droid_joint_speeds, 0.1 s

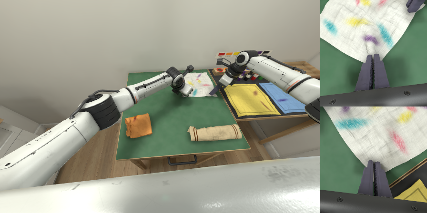R joints 65 50 -69 65 81 -75 -32, 579 -388 816, 15 13 -98, 69 -72 1, 4. L joints 66 -15 -78 43 57 -51 8, 588 -208 818, 35 -43 -83, -77 -64 0, 5. Torso joints 363. Base. Head -6 54. Camera 142 -7 1322, 58 -6 -81, -10 -100 0

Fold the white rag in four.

[-0.02, 0.03, 0.02, 0.04, 0.03, 0.01, 0.00, 0.97, 0.00, -0.01, 0.03, -0.03, 0.04, 0.01, -0.05, 0.97, 0.000, 0.000, 0.000, 0.00, 0.00, 0.00]
